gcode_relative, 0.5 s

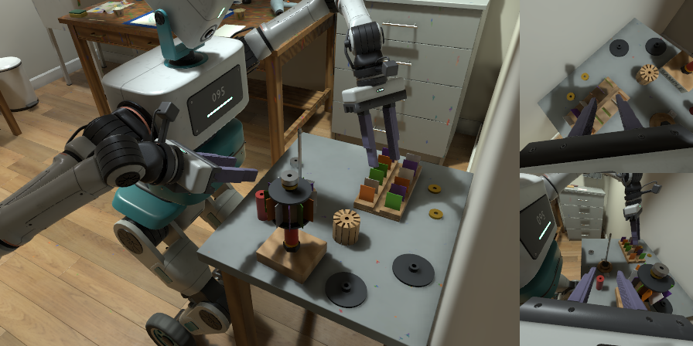R 306 -158 184, 21 81 -55, 97 -25 0, 50. L 519 92 114, 34 -25 -91, -58 -81 1, 45. Base. Camera 686 -653 652, -44 65 -61, 86 51 -7

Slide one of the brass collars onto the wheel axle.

T2 G91 G1 X111.3 Y-1.7 Z-36.1 A0.3 B0.3 C17.4 S45.5
